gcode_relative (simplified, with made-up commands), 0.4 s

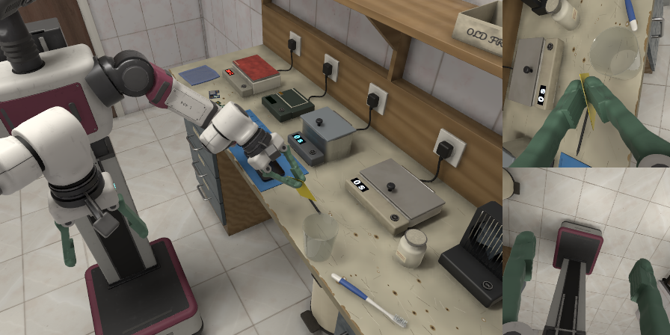R 524 52 326, 0 0 -100, 0 -100 0, 100. L 437 470 191, 52 50 -69, 37 -86 -34, 0. Camera 974 120 808, -68 30 -67, 44 89 -5

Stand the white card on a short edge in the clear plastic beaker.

T1 G91 G1 X0.0 Y-0.2 Z0.0
T2 G91 G1 X47.7 Y17.6 Z9.4 A-18.0 B4.0 C8.2 S0.0
